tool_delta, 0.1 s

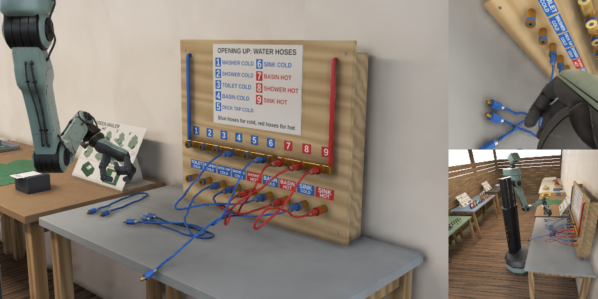R -396 538 2037, 11 88 -46, 95 4 30, 19, tips 22 29 128, 23 83 130, 8 53 90, -14 49 80. Base. Camera 683, 0 20 98, 100 1 0

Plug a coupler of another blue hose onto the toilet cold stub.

R533479513508512525501t500500500i500500500m500500499r500500500 B500500500
